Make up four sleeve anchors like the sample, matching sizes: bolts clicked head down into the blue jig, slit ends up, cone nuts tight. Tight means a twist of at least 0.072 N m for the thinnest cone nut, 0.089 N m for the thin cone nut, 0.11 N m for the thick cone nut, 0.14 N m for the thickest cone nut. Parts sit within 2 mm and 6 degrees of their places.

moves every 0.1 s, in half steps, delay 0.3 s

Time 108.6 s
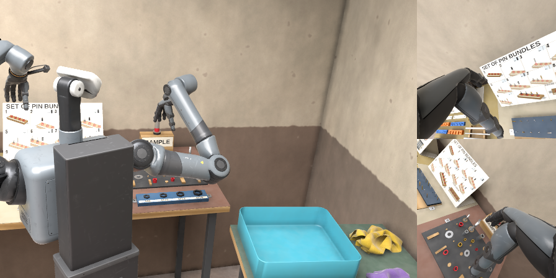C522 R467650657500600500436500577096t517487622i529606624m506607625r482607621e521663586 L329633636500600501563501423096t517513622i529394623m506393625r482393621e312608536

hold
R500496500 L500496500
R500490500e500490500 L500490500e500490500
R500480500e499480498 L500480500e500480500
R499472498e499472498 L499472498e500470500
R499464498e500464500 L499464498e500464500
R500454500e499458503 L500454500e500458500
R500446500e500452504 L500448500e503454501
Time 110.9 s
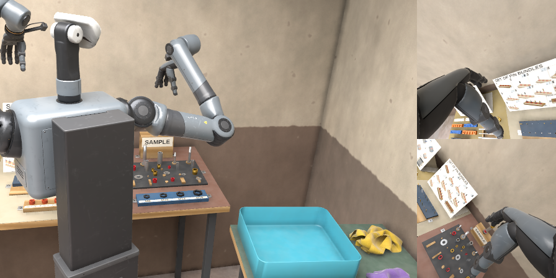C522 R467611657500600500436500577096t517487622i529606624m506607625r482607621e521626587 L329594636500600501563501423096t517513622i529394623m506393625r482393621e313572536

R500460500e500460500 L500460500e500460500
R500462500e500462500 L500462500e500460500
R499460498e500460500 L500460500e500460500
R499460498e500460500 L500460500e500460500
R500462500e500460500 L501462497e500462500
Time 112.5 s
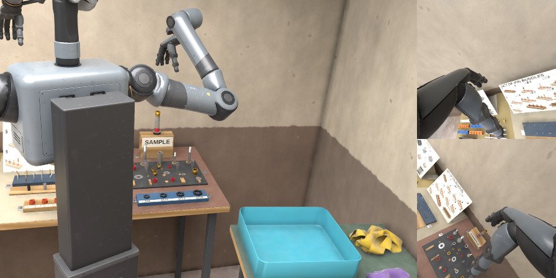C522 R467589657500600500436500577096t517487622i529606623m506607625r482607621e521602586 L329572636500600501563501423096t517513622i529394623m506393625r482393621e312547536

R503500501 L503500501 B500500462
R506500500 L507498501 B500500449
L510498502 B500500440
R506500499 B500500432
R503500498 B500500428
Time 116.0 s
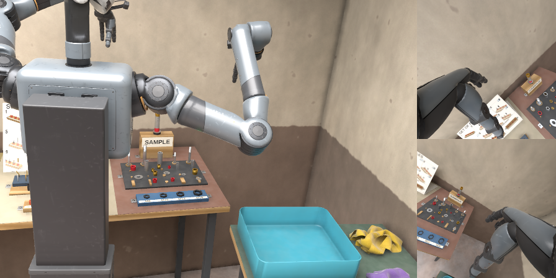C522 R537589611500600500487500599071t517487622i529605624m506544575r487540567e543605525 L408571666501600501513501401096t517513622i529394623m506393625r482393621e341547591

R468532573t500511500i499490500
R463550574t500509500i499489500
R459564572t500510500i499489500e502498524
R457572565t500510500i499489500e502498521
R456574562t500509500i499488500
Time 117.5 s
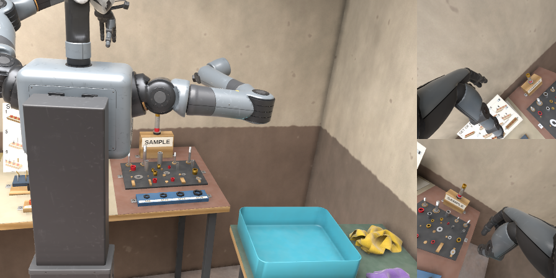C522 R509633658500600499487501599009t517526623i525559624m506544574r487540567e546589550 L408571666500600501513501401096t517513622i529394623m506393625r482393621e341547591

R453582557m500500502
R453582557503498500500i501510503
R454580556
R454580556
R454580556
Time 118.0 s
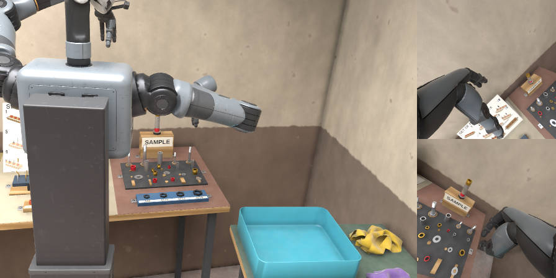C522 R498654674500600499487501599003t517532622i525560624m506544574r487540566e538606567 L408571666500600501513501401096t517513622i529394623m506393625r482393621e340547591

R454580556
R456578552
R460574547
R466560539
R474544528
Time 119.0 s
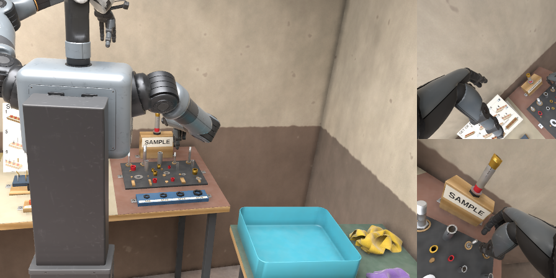C522 R479691698500600500487500599008t516529623i525563625m506544575r487540567e508625590 L408572666501600501513501401096t517513622i529394623m506393625r482393621e340547591

hold
R498516503
R496532505500498500500
R498540503
R500538500
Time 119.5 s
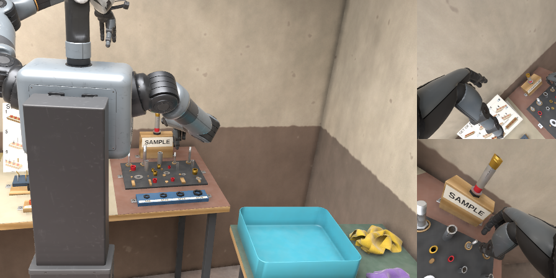C522 R479691698500600500487500599008t516529623i525563625m506544575r487540567e508625590 L408571666501600501513501401096t517513622i529394623m506393625r482393621e340547591

R498532499
R500524500
R500512500
hold
hold
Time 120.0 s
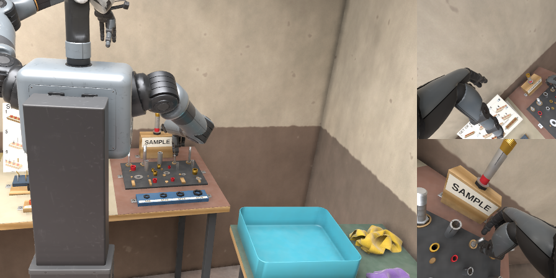C522 R479700699500600500486500599008t516529623i525563625m506544575r487540567e503628591 L408571666501600501513501401096t517513622i529394623m506393625r482393621e340547591

Rt501502501i500497500
Rt501504501i500495500
Ri499494500
Rt500506500i499494500
Rt500506500i500494500
Rt500506500i500494500
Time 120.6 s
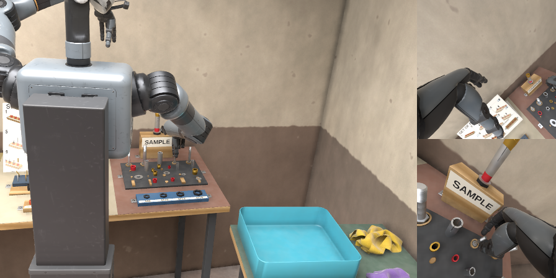C522 R479702699500600500486500599005t517530624i525561625m506544575r487540567e502628591 L408571666501600501513501401096t517513622i529394623m506393625r482393621e340547591

Rt500502499i500496499
Rt500505498i499494497m500500499r500500499
Rt501507497i499492496m500500497r500500497
R500488500i499494497
R500472497t502508498i499493498m500500497r500500497
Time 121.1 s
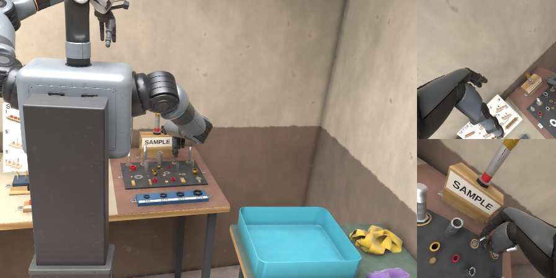C522 R479701699500600500486500599000t517536624i524555626m506544575r487540567e502628591 L408571666501600501513501401096t517513622i529394623m506393625r482393621e340547591

R498450489m500500497r500500497
R495436474m500500497r500500497e551486478
R488432452
R483442428i499492497m500500497r500500497
R481456414499500502500
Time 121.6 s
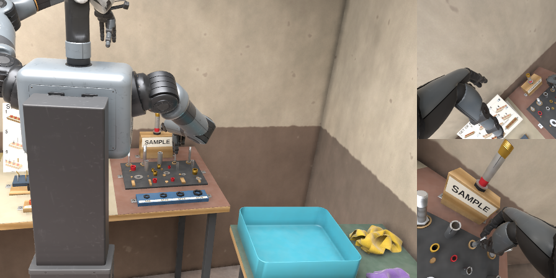C522 R479698699500600500486500599000t516537623i524555625m506544571r487540563e506627590 L408572666501600501513501401096t517513622i529394623m506393625r482393621e340547591

R479470407
R475482402m500500498r500501499
R475490402
R476498401
R476504401
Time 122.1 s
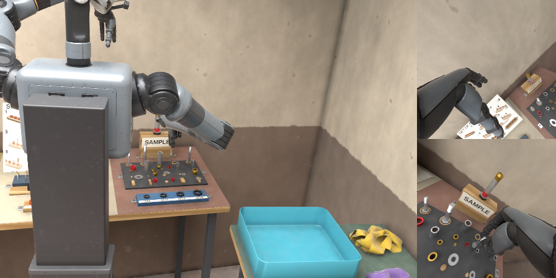C522 R474682679500600501486499599000t516537624i524554625m506544567r487540559e522626576 L408571666501600501513501401096t517513622i529394623m506393625r482393621e341547591

R476508401e524498441
R475512402e521498441
R475518402
R477520403
R477522403500498500500
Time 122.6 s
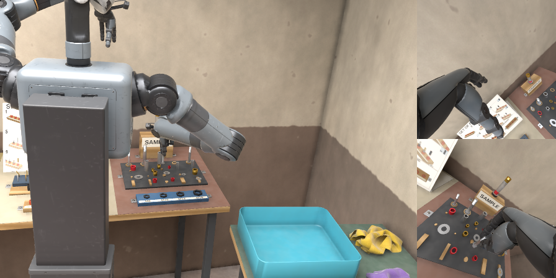C522 R468681652500600500486500599000t516537624i524554625m506544566r487541558e530627558 L408571666501600501513501401096t517513622i529394623m506393625r482393621e340547591

R477528406
R479532415
R482532427
R486534448e497504468
R491530468
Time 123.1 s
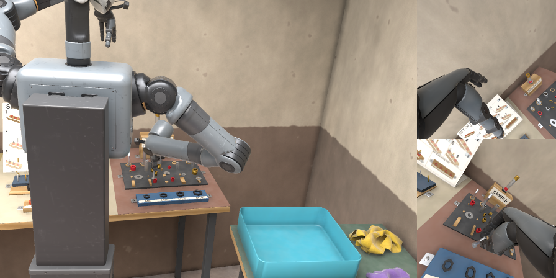C522 R462687626500600501485499599000t516537624i524554625m506544566r487541558e532629541 L408571666501600501513501401096t517513622i529394623m506393625r482393621e340547591

R495518486
R498508496497500500500
R501502498
hold
hold
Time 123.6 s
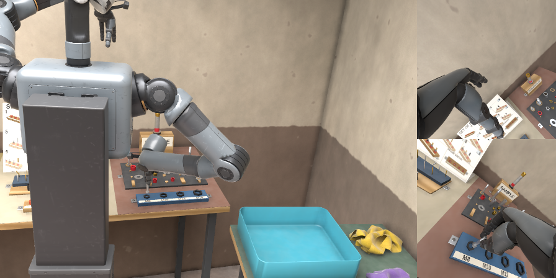C522 R458695613500600501485499599000t516537624i524554625m506544566r487541558e531630532 L408571666501600501513501401096t517513622i529394623m506393625r482393621e340547591

hold
R498506499508508503500t503507498r500501500
R498514499512518504500
R498516496509514504500
R498512499
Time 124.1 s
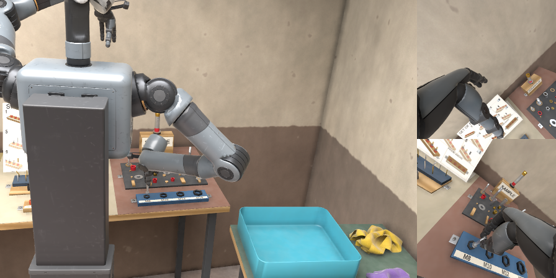C522 R458695613500600499485501599000t516537624i524554625m506544566r487541558e531630532 L408571666501600501513501401096t517513622i529394623m506393625r482393621e340547591

R500510500
R500510500
R500506500
R500504500
hold
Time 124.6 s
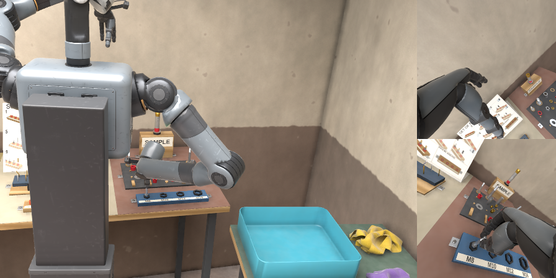C522 R458698613497600506494494600000t517536624i524554625m506544566r487542558e527634527 L408571666501600501513501401096t517513622i529394623m506393625r482393621e340547591

hold
hold
hold
Rt501504499i499496498
R500502500t500499500i500499500
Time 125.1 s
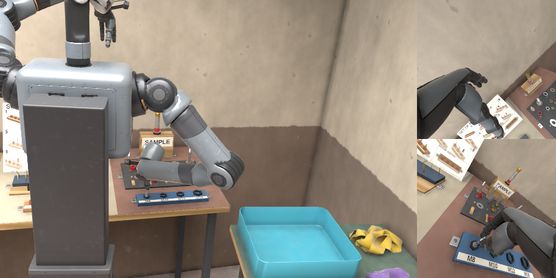C522 R458700613497600506493494600000t517536624i524554625m506544566r487542558e527634527 L408571666501600501513501401096t517513622i529394623m506393625r482393621e340547591

R500500500i500501500
Rt500498500i500501500
R500498500t500498500i500502500
R500496500t500497500i500503500
R500484500t501493500i501509500m500500504r500499503
R500472500498500499500t501495500i501507500m500500506r500499505
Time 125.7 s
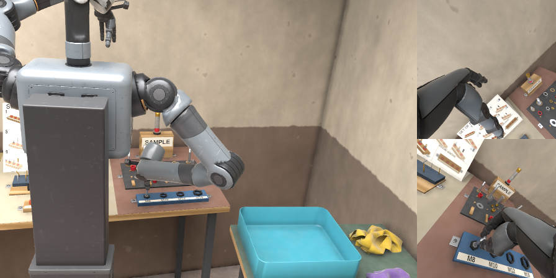C522 R458700613497600506493494600000t516534624i524556625m506544566r487542558e527634527 L408571666501600501513501401096t517513622i529394623m506393625r482393621e340547591

R501470498492500497500t500497500m500500506r500499506
R502476494488500496500m500500505r500499505
R507488483
R511498476m500500502r500500502
R509502482
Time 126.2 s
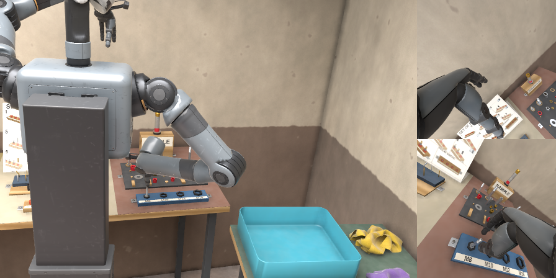C522 R458694613499600502493498600009t517528624i525564625m506544572r487541564e528633528 L408571666501600501513501401096t517513622i529394623m506393625r482393621e340547591

R503506492m500500501r500500501
R500510500
R499514502
R499514502
R503520500498500499500i500501500e500502507
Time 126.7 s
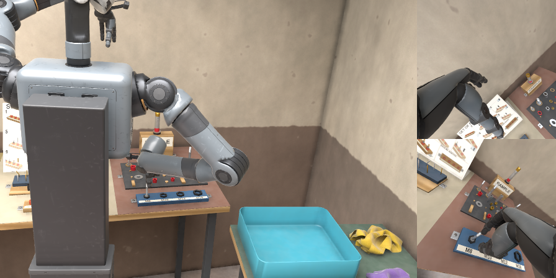C522 R460694609499600500493500600009t517528624i525564625m506544574r487540566e530630526 L408571666501600501513501401096t517513622i529394623m506393625r482393621e340547591

R504520498i500503500
hold
Ri500505501
hold
R501514498i500506502
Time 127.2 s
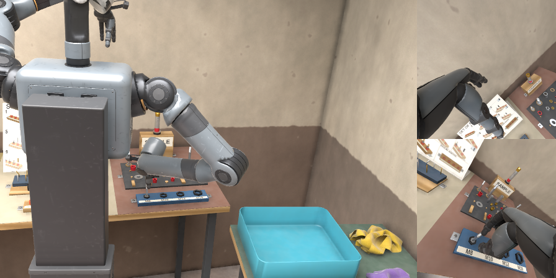C522 R460695610499600501493498600008t517528624i525561624m506544575r487540567e529631527 L408571666501600501513501401096t517513622i529394623m506393625r482393621e340547591

R498502506
R493488520i500507503
R479478549
R467474572i500499500
R461480583i500497499
R460484587i500497499e461530583
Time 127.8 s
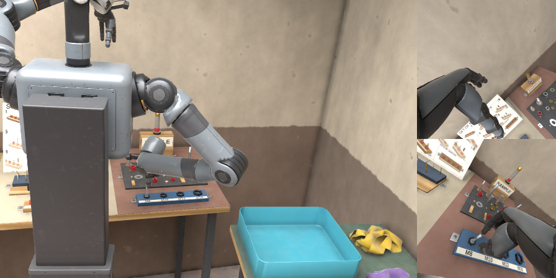C522 R459695611499600500493500600010t517528624i525566626m506544575r487540567e529632529 L408571666501600501513501401096t517513622i529394623m506393625r482393621e341547591

R460488587i500498499e458524584
R460492587e455520581
R461496590e450516578
R461498590e449510576
R459498589e447504572
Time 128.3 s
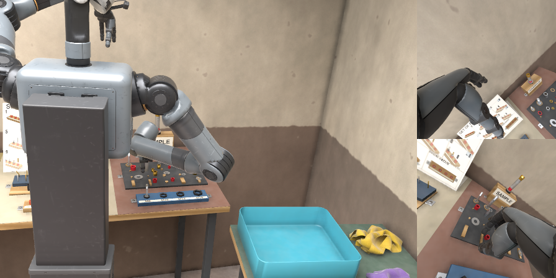C522 R449690634500600499493501600009t517528624i525565625m506544575r487540567e519640549 L408571666501600501513501401096t517513622i529394623m506393625r482393621e341547591

R459500589e445498571
R460502587e442492569
R460502587e441488566
R463504584
R466506579
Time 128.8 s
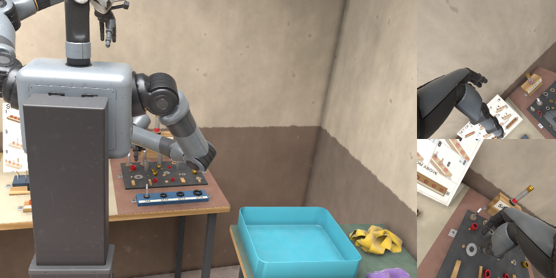C522 R438689658500600499493501600009t517528624i525564625m506544575r487540567e505642570 L408571666500600501513501401096t517513622i529394623m506393625r482393621e341547591

R472506564
R481504546
R491502523
hold
R503502500
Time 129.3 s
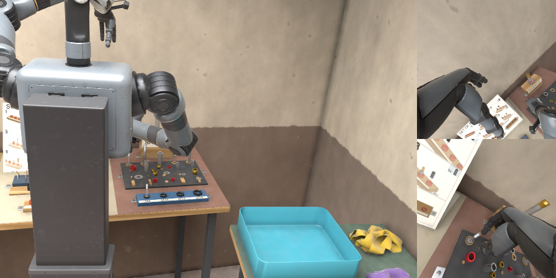C522 R428690680500600499493501600009t517528624i525564625m506544575r487540567e489638587 L408571666501600501513501401096t517513622i529394623m506393625r482393621e340547591

hold
R500504500
R500520500
R502538501
R500538500
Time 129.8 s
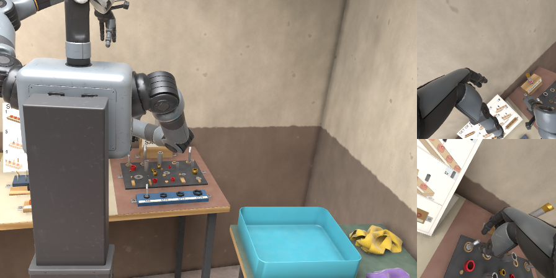C522 R427691683499600500493500600009t517528624i525564625m506544575r487540567e486637589 L408571666501600501513501401096t517513622i529394623m506393625r482393621e340547591

R500528500
R501514498
hold
hold
R500500500
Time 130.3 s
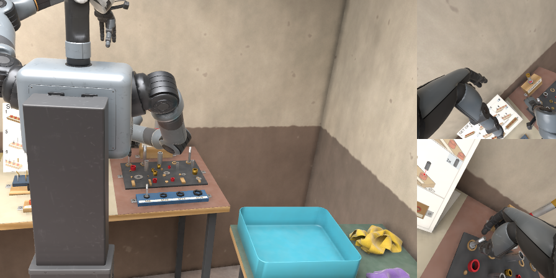C522 R427698684499600500493500600009t517528624i525564625m506544575r487540567e484638588 L408571666501600501513501401096t517513622i529394623m506393625r482393621e340547591

Rt500504500i500498500
Rt500506500i499496500
Rt500506500
Rt500506500i499496500
Rt500505500i499496500
Rt500506500i499495500
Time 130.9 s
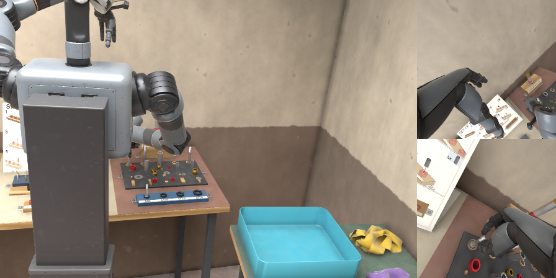C522 R427699684499600500493500600005t517531624i525562625m506544575r487540567e484638588 L408571666501600501513501401096t517513622i529394623m506393625r482393621e340547591

Rt500502500i500499500
Rt501505498i500496498m500500499r500500499
Rt501509497i499492497m500500497r500500497
Rt501508497
R500496500t501508497i499492497m500500497r500500497
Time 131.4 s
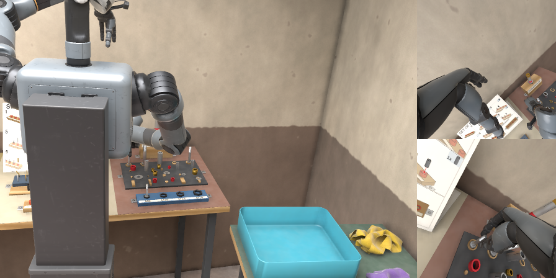C522 R427699684499600500493500600000t516537625i524558625m506544575r487540567e484638588 L408571666501600501513501401096t517513622i529394623m506393625r482393621e340547591

R500486500t502508497m500500497r500500497
R501472498m500500497r500500497
R507450490t503508498m500500497r500500497
R517436477e541496495
R532436457m500500497r500501497
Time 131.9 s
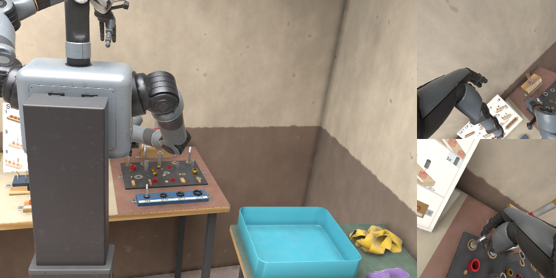C522 R427698684499600500493500600000t515538623i524557625m506544571r487540563e484638588 L408571666501600501513501401096t517513622i529394623m506393625r482393621e340547591

R546448437
R556466424
R559484420m500500497r500501498
R561496418
R560504415e569498427
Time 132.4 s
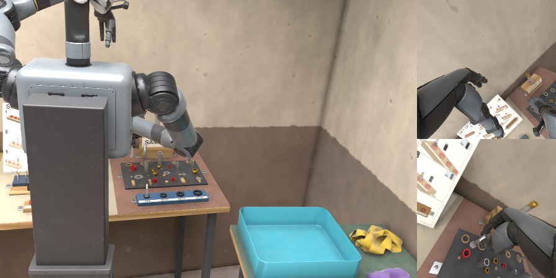C522 R434683675499600500493500600000t516538623i524558624m506544566r487541558e497639582 L408572666501600501513501401096t517513622i529394623m506393625r482393621e340547591

R560512415e566490424
R561516418e561486421
R561520418e556482417
R559522417e551476414
R558526418e546470414
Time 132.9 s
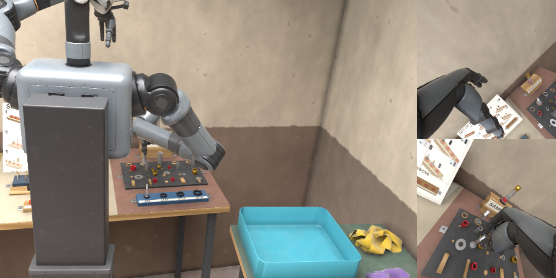C522 R450682652499600500493500600000t516538623i524558624m506544563r487542556e515639563 L408571666501600501513501401096t517513622i529394623m506393625r482393621e340547591

R557528423e542464416
R552528426e534462423
R546526434
R537522450
R526518465
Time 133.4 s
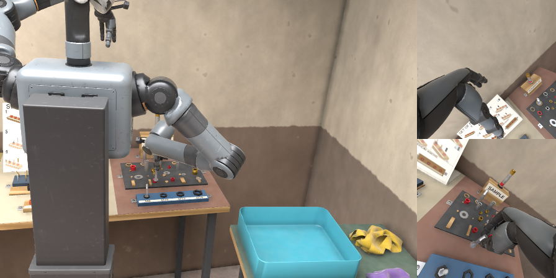C522 R465688632499600500493500600000t516538623i524558624m506544563r487542556e529632539 L408571666501600501513501401096t517513622i529394623m506393625r482393621e340547591

R513510482
hold
hold
R498502499502508501500
R500506497503516502500
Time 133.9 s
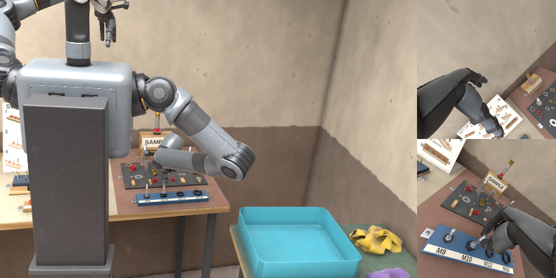C522 R475694618499600500493500600000t516538623i524558624m506544563r487542556e533625526 L408571666501600501513501401096t517513622i529394623m506393625r482393621e340547591

R501506496505520504500
R501506496506520502500
R500508497
R498508499
R499506502t504508498m500501500r500501500
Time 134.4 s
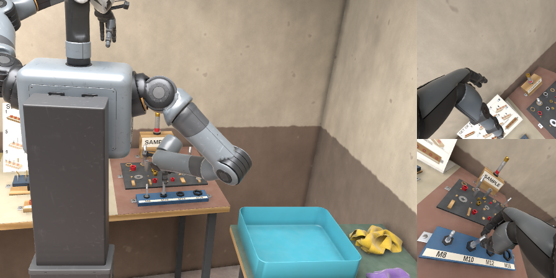C522 R475695618498600502503498600000t516538623i524558624m506544563r487542556e530629523 L408571666501600501513501401096t517513622i529394623m506393625r482393621e340547591

R500506500
R500504500
Rt503507498
Rt502504499i499495499m500500502r500499501
Ri499496499m500499503r500499503
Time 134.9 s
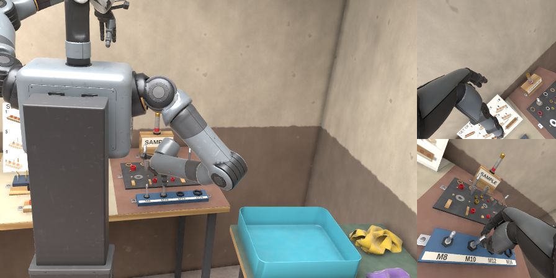C522 R475697618498600504508496600000t517538624i524558625m506545563r486543556e528631521 L408571666501600501513501401096t517513622i529394623m506393625r482393621e340547591

Rt502503499i500497499r500499502
R500502500t501501499i500498499m500500499r500501500
Rt500499500i500500499r500501498
Rt500499500i500501500m500501498
Rt500498500i500502500
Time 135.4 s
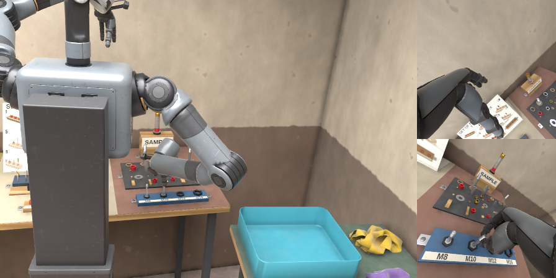C522 R475697618498600504508496600000t517537624i525558625m506544566r487542559e527631521 L408571666501600501513501401096t517513622i529394623m506393625r482393621e340547591

R500498500t500498500i500503500
R500494500t500493500i500506500m500500501r500499501
R500482500t500493500i500505500m500499505r500499505
R501470498i500502500m500500506
R500470497496500499500m500500506r500499505
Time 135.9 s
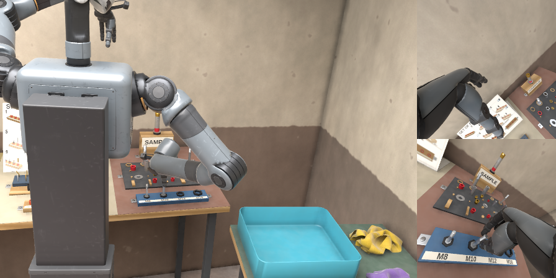C522 R475697618498600504508496600002t517535624i525561625m506545564r486543557e527631521 L408571666501600501513501401096t517513622i529394623m506393625r482393621e340547591

R502476494491500496500m500500506r500499505e514490518
R503486485e512488504
R505496476m500499503r500499503e508486486
R503502482
R500506493m500500501r500500501
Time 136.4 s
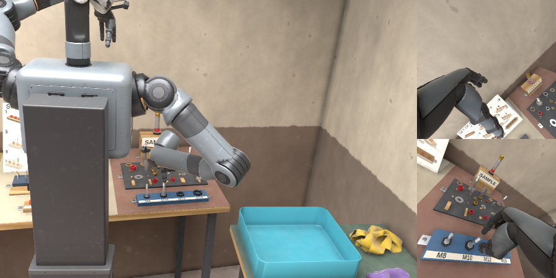C522 R475690617499600500508500600009t517528624i525564625m506544572r487541564e530629522 L408571666501600501513501401096t517513622i529394623m506393625r482393621e340547591

R498510499
R499512502
R500514503
R503520500i500501501
hold
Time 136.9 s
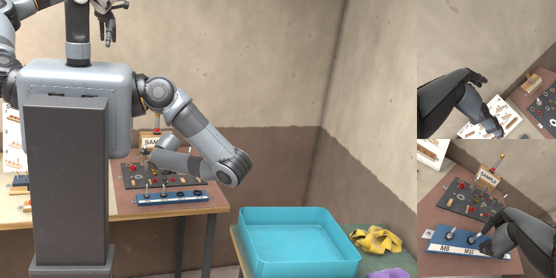C522 R476692613499600500508500600009t517528624i525564625m506544575r487540566e531628520 L408571666501600501513501401096t517513622i529394623m506393625r482393621e341547591

Ri500505502
Ri500506502
Ri500507502
R503516500t500499500i501509502
R507508515i501510502
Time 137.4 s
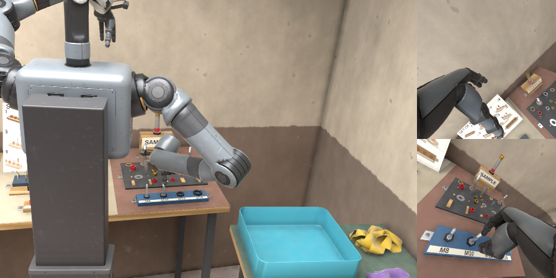C522 R475692614499600502508498600007t517528624i525560624m506544575r487540566e530628520 L408571666501600501513501401096t517513622i529394623m506393625r482393621e340547591

R511498536i501511503
R518492566i501512503
R522484591i500499500
R522484601i499495499e503506584
R523484604e499504586
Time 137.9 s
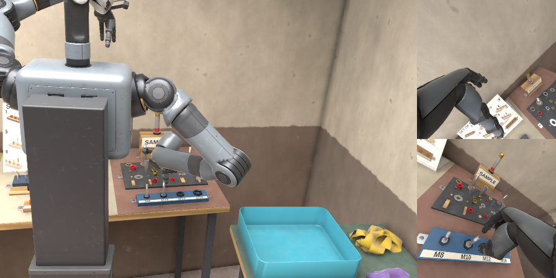C522 R477692619499600500508500600013t517527624i526570626m506544575r487540566e530629523 L408571666501600501513501401096t517513622i529394623m506393625r482393621e341547591

R523486607i500497499e491504583
R525488608e485504581
R523492607e482502581
R523494607
R523494607
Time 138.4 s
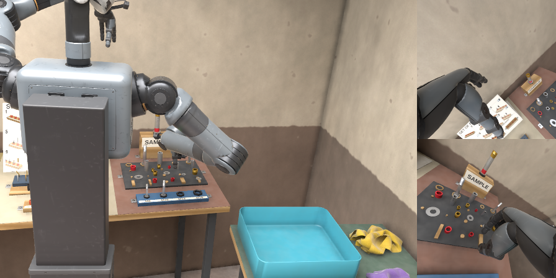C522 R483688648499600499508501600011t516527624i525566625m506544575r487540566e530631544 L408571666501600501513501401096t517513622i529394623m506393625r482393621e341547591

R523494607
R524496605501502498500
R524498605
R522502601
R520504594
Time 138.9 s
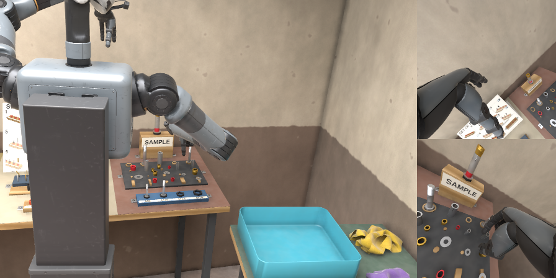C522 R490687677499600499508501600011t516527624i525566625m506544575r487540566e523631567 L408571666501600501513501401096t517513622i529394623m506393625r482393621e341547591

R517506575
R512510554
R507508528
hold
hold
